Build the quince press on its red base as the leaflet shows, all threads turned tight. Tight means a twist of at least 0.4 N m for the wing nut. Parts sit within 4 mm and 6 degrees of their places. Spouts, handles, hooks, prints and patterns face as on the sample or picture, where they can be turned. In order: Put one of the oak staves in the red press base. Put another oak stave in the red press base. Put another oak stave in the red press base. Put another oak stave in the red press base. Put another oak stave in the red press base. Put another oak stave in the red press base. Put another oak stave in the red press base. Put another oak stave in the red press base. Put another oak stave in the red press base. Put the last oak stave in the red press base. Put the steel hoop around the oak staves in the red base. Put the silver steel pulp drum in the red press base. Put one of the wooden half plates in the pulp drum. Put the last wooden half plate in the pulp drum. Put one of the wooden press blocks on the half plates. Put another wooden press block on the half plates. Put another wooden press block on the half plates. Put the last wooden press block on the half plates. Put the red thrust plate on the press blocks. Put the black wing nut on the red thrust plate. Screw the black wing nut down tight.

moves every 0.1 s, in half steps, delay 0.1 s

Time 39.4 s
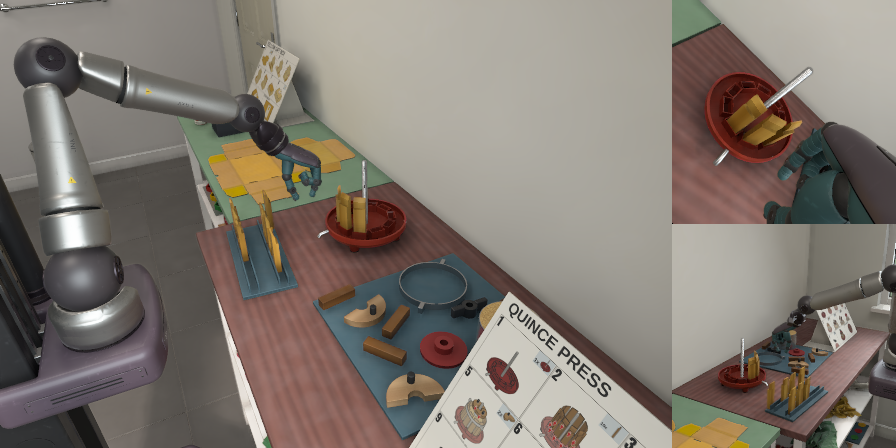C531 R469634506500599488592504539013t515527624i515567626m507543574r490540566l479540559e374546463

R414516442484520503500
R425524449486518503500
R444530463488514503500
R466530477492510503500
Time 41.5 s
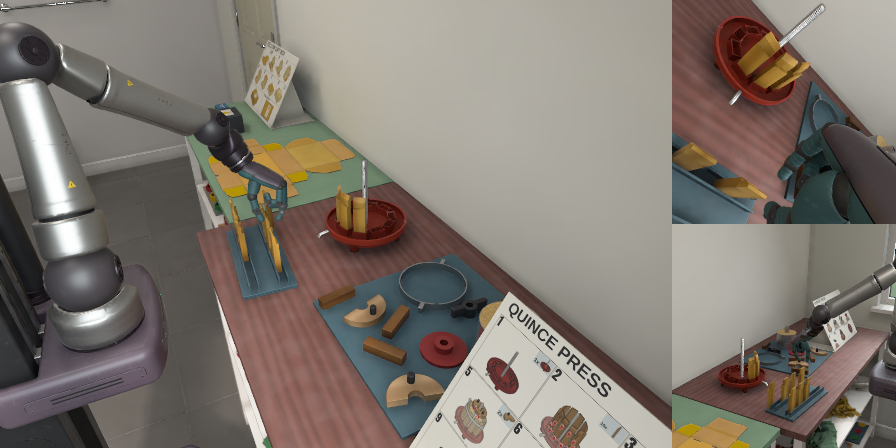C531 R452641494495597477597510524013t515527624i515567626m507543574r490540566l479540559e376537445

Re549488469
Re546490474
Re542492476
hold
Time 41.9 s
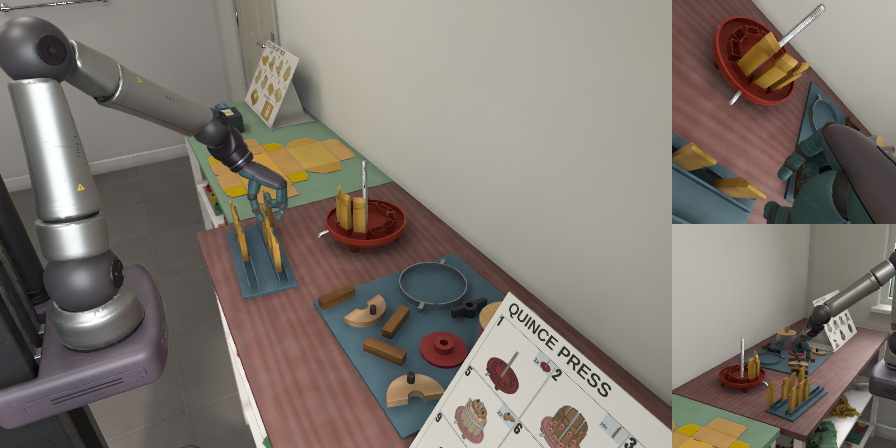C531 R452641494495597477597510524013t515527624i515567626m507543574r490540566l479540559e384535440

hold
hold
hold
hold
R500516498t500502500i500495499
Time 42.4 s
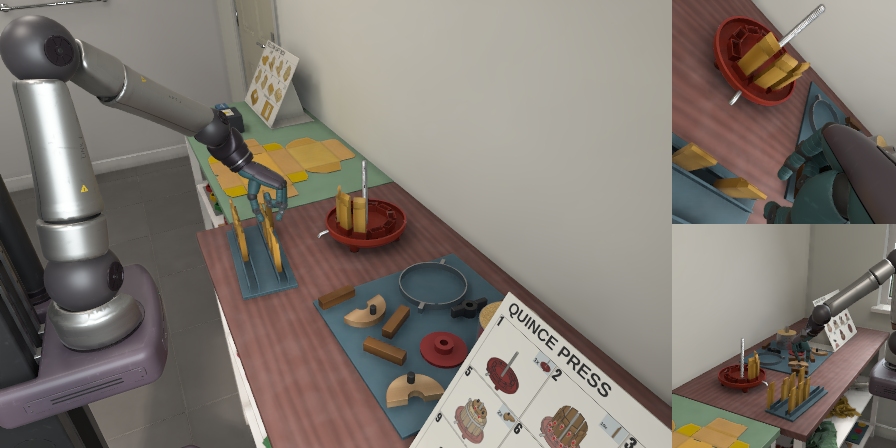C531 R452641494495597477597510524013t515527624i515567626m507543574r490540566l479540559e388534438

R500534498t500507499i501491498m500500499r500500499l500500499
R500550498t500502499i500496499m499500500r501500500l500499500
R500554500t500506498i501494498m500500499r500500499l500500499
R498550500t500500501i500501500m500500501r500500501l500500501
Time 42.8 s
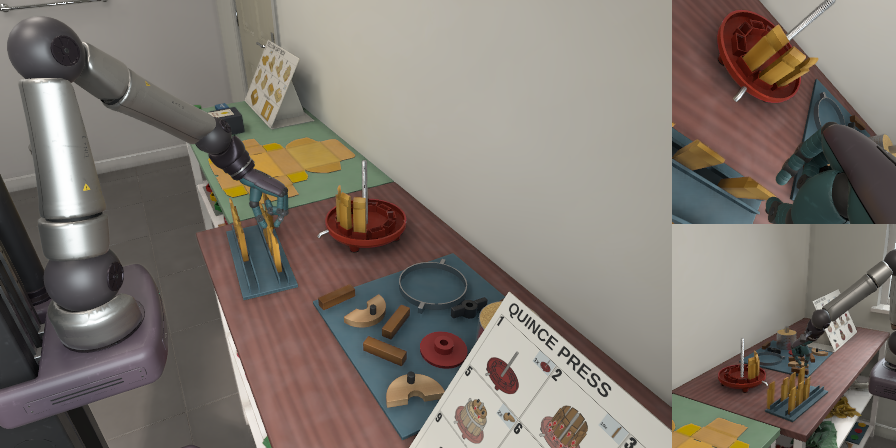C531 R452647494495597477597510524006t515531624i516561625m506543574r490540566l479539559e388535441

R498544498t500505499i500496499m500500499r500500498l500500499
R498528496t500501501i500500501m500500501r500500501l500500501
Rt500503501
R500502498i500500501r500500501
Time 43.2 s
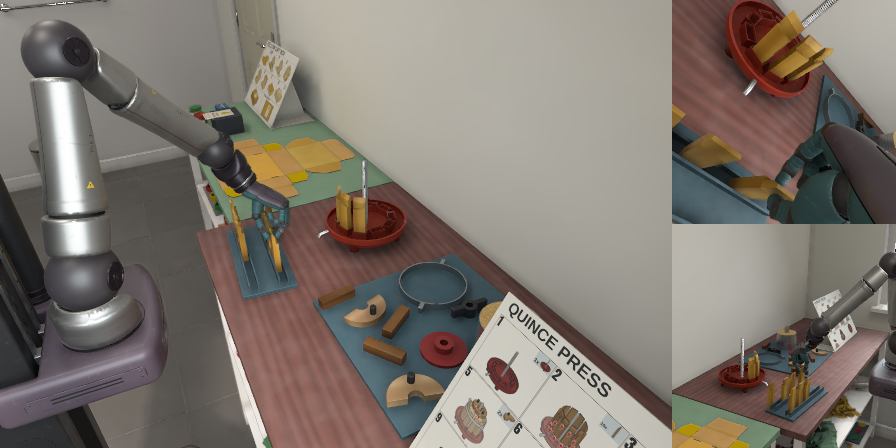C531 R452654494495597477597510524001t515534624i516559624m506543574r490540566l478539559e389537448

Rt500504500i500498501
Rt500505500i500497501
Rt500505500i501496500
Rt500502499i500497499
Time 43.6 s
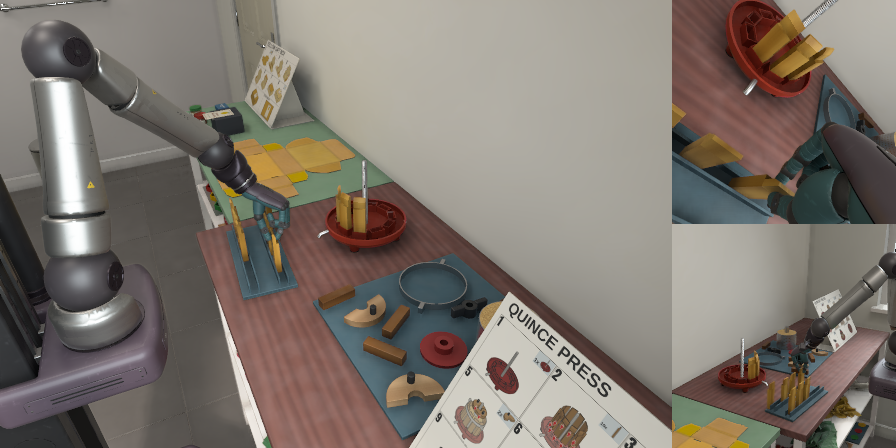C531 R452654495495597477597510524000t515537625i516558626m507543574r490540566l478539560e389538448

Rt500507497i501492497m500500498r500500498l501500499
Rt501513495i502487495m500500497r500500497l501500497
R500496498t501514495i502486495m500500497
R500480498t502515495m500500497r500500497l501500497
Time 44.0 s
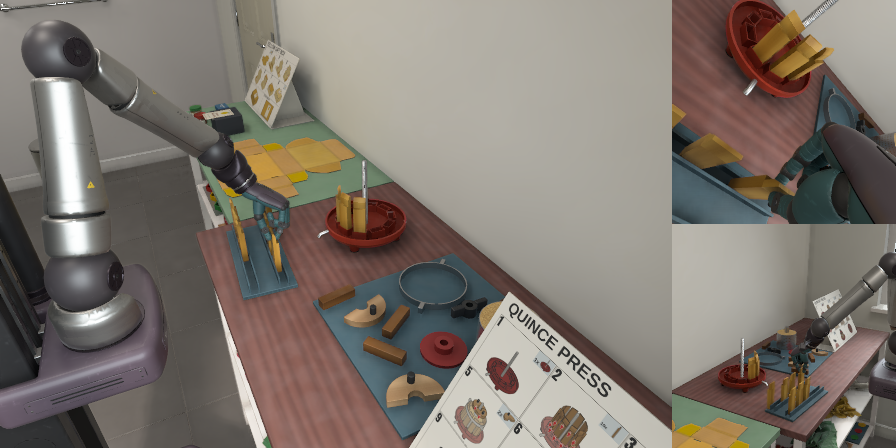C531 R452654495495597477597510524000t515538624i516557626m507544572r490540564l479539558e389538448

R500458498t502514495m500500497r500500497l501500498
R500426502500498500500i503486494m500500497r500500497l500500498
R501402508500492500500m500500497r500500497l500500498
R509390529500480500500
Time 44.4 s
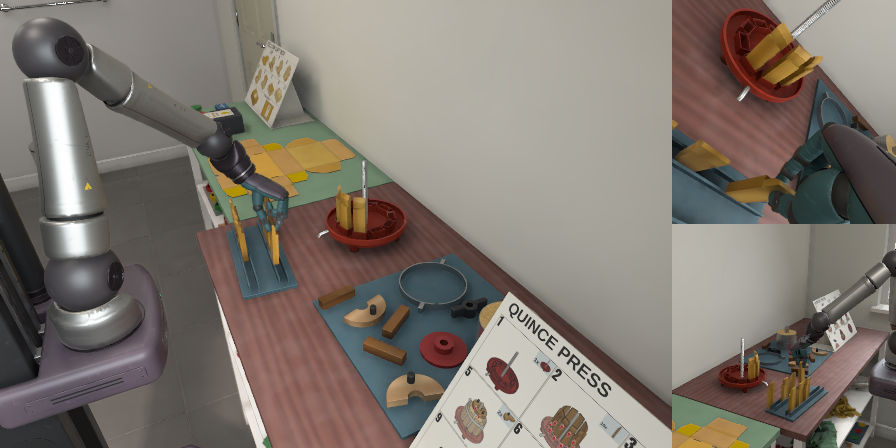C531 R452646495496597477596510525000t515539624i516556625m507544569r491540561l479539555e388536443

R517392553500466498500m500500497r500501497l500501498
R528416582500448498500
R536442603502434498500m500500497l500501498
R543470616504426496500r499501499
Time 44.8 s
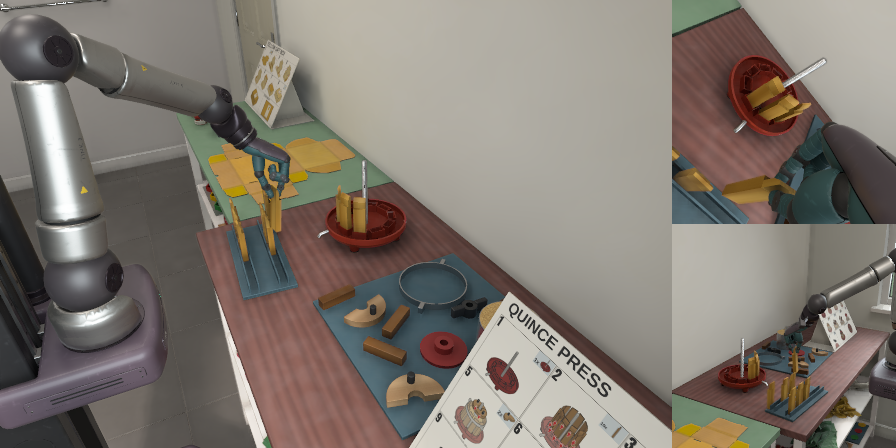C531 R456629505501597477589509545000t515539624i517557625m507544565r491541558l479540553e389534436

R547484620504422496500
R553494618506418495500m500501499r499501499l500501499
R561498615506416497500
R572500608508414497500
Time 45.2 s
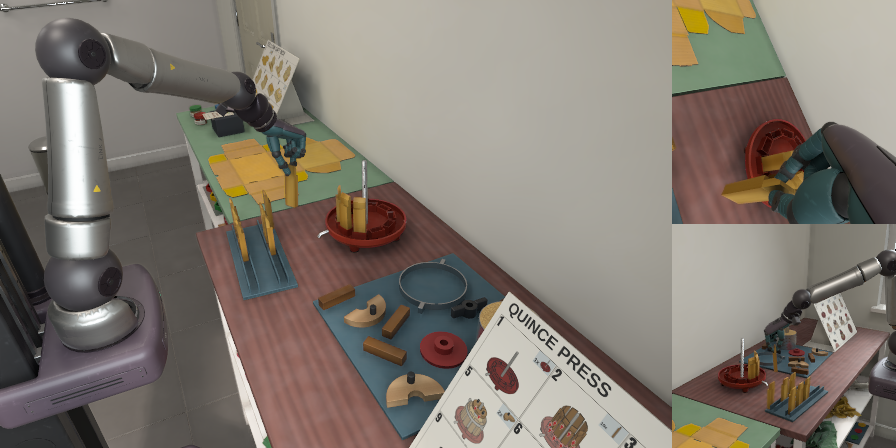C531 R464626526513597481559508581000t515539624i517557625m507544563r490542557l478541551e396537444

R586498598508414499500i501486495m500501499r500501499
R602498579508418499500
R614498560508422501500
R620506539508428501500
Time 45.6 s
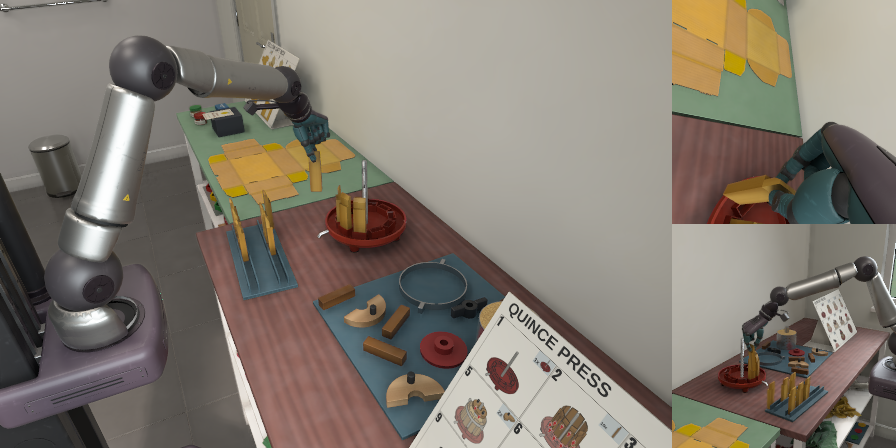C531 R479626544520598492513505599000t515539624i516557625m507545562r490542556l478542551e419545449

R617520523508436501500
R599544509508448501500
R573562503506462501500
R542564500504478500500
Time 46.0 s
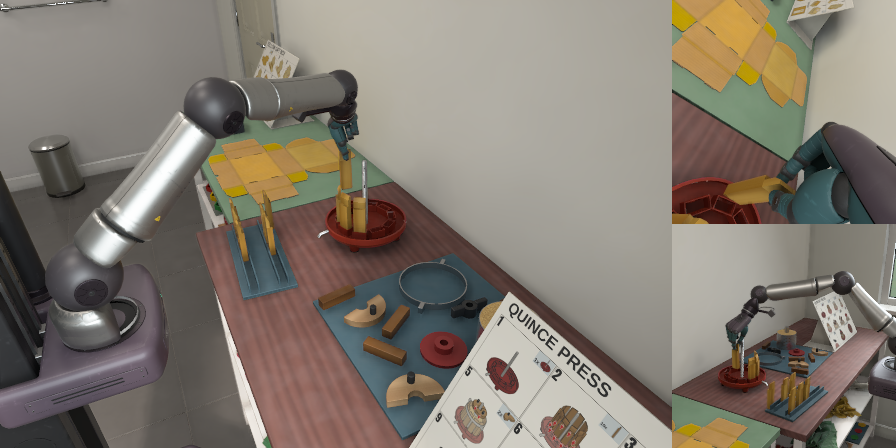C531 R498631549520598503477501597000t515539624i516557625m507545562r490543556l478542551e443562451

R520554500502488500500
R506532499
R502516498
hold
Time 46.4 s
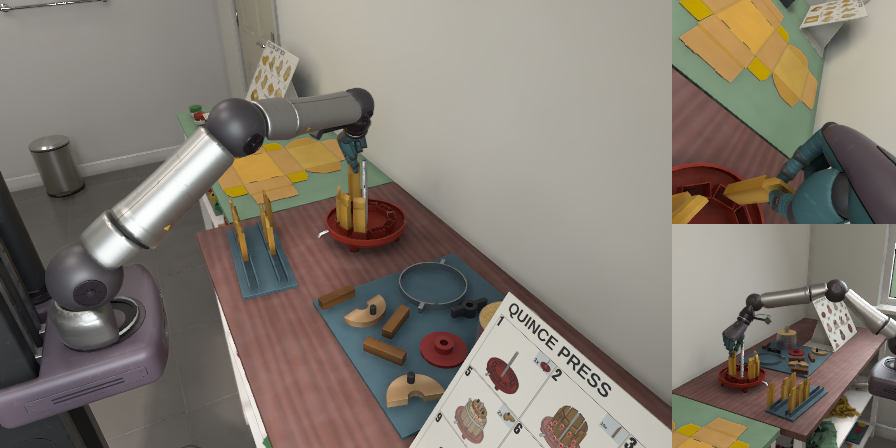C531 R502640549519598506469500595000t515539624i516557625m507545562r490543556l478542551e450572453

hold
hold
R499506494502500500500
R499514490
R499520490504500502500
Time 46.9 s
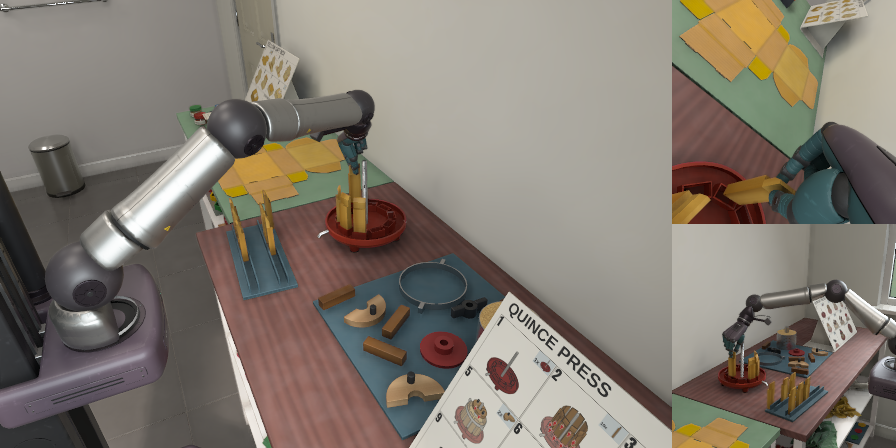C531 R503641549520598506469500595000t515539624i516557625m507545562r490543556l478542551e450572453

R499520492
R498522496
R498522498500500500500
R498524498
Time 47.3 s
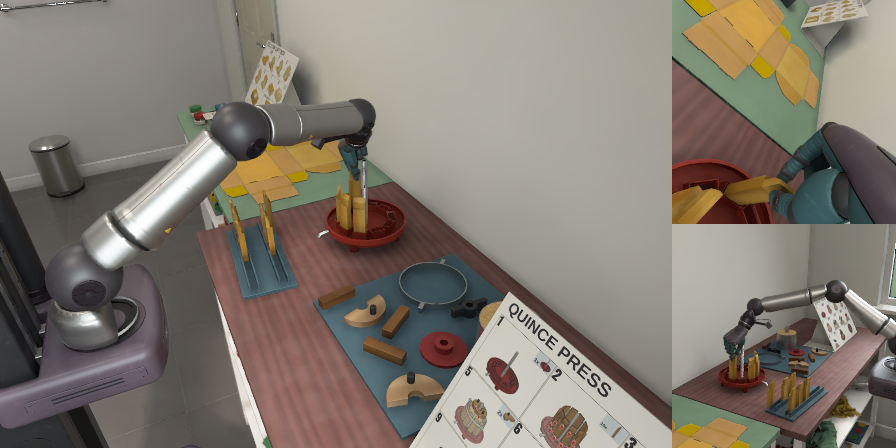C531 R503645548519598508469498595000t515539624i516557625m507545562r490543556l478542551e451573451

R500522496
R500514496
hold
Rt503513496r500501500
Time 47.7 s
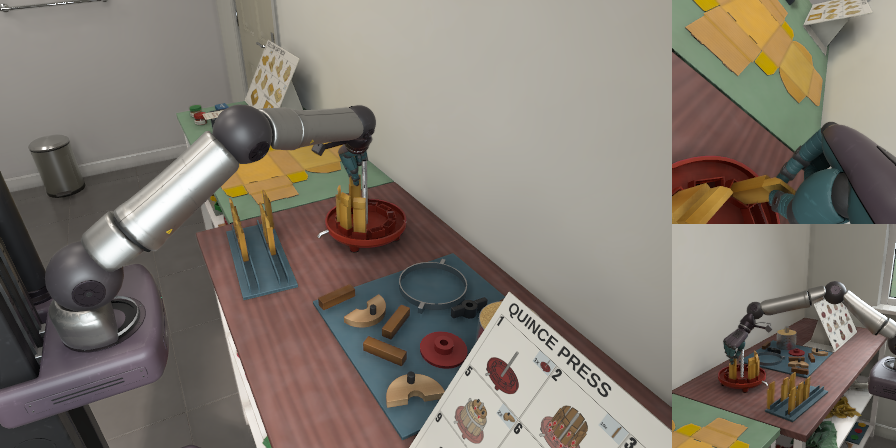C531 R503648548519598508469499595000t515539624i516557625m507545562r490543556l478542551e452575451

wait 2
Rt501506498i501493498
Rt500500499i500499500r500499500
Rt500498500i500502500
Rt500496500i500504500
hold
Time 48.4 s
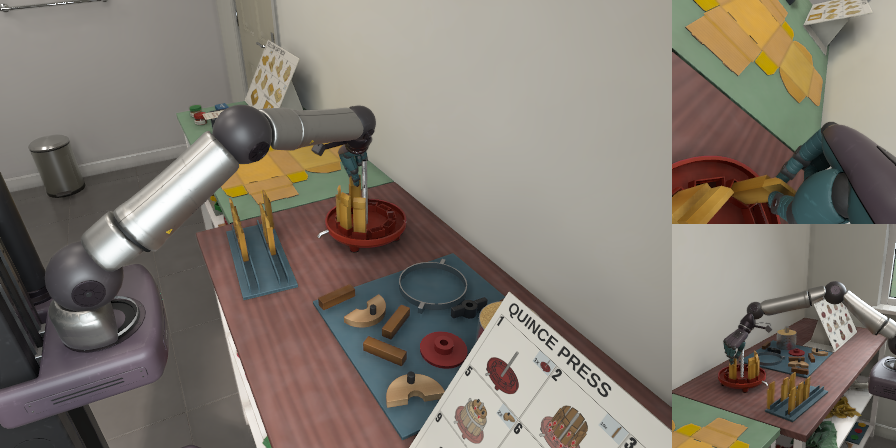C531 R503648548519598507469499595000t515537624i516559626m507545562r490542556l478542551e452575451

hold
hold
hold
Rt500494500i499505500m500499504r500499503l500499503
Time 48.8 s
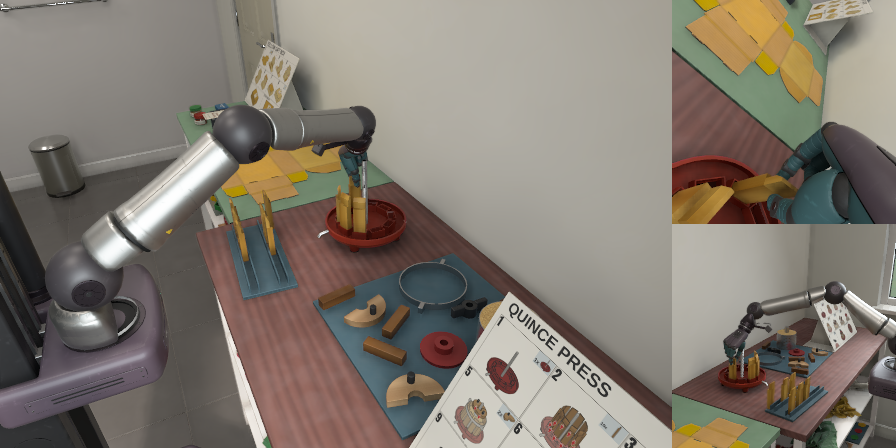C531 R503648548519598507469499595004t515535624i516561626m507545562r490542556l478542551e452575451

R498496498i499504500m500500505r500499504
R498486498m500499504r500497505l501498506
R498468498t500497500m500499506r500499506
R489448493500510500500t500498500i500501499m499500504l500500503
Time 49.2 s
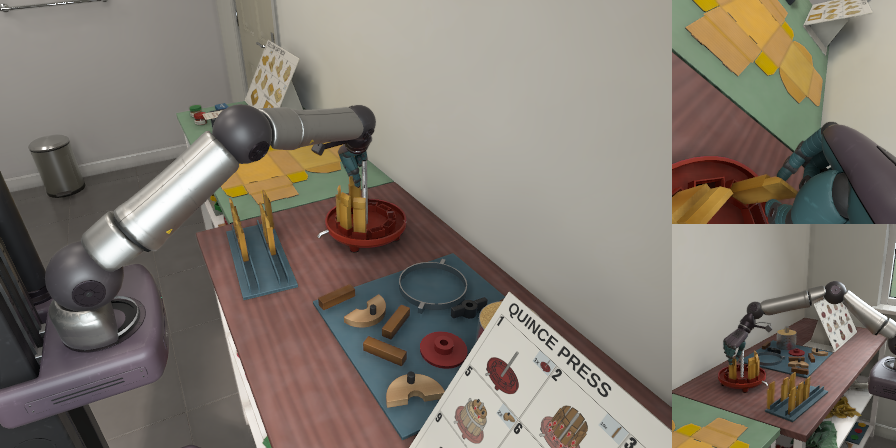C531 R502647548519598507469499595011t515529624i515566626m507544567r490540561l479540556e452574451

R472430485498526500500m499501504r500501503l500500502
R443432469496546498500i500501500m500500502r500500502l500500502
R413446454496560498500m500500502
R394468442496568498500r500500501
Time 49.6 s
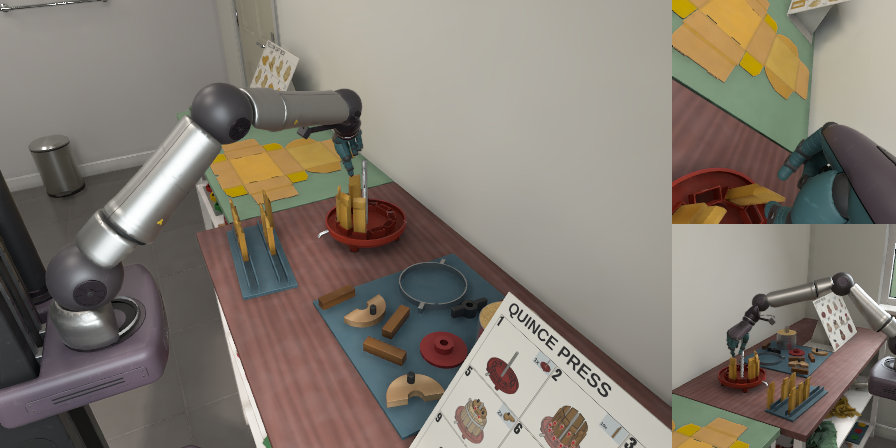C531 R497637545520598503486500599013t515527624i515567625m506544572r490540565l478539559e445564449

R385484434496572500500m500500502
R385492432494570501500
R385496434494568501500
R389498434494566501500
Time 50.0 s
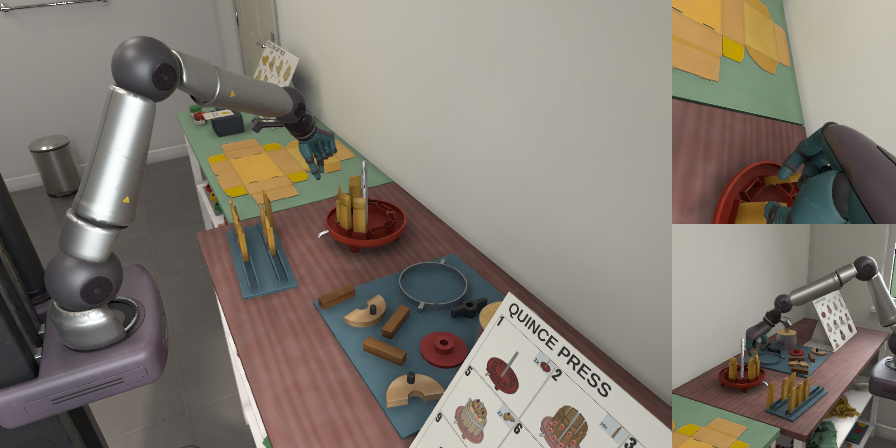C531 R477634535519598492527503596013t515527624i515567626m506544574r490540566l478539559e420545447

R390498436496566502500
R390498436496566502500
R390500436496566502500
R392502436494564503500
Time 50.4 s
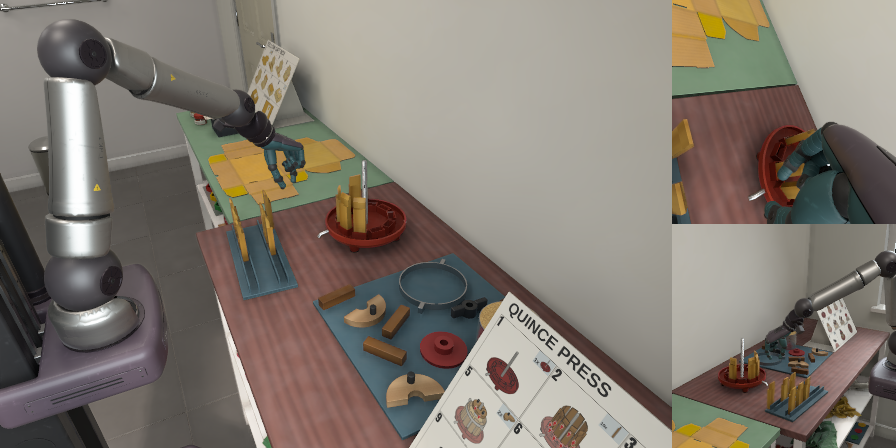C531 R458634524512598484562505579013t515527624i515567626m506544574r490540566l478539559e396537446

R396506437494564503500
R402510441494564503500
R406516445494564503500
R421522453494558503500
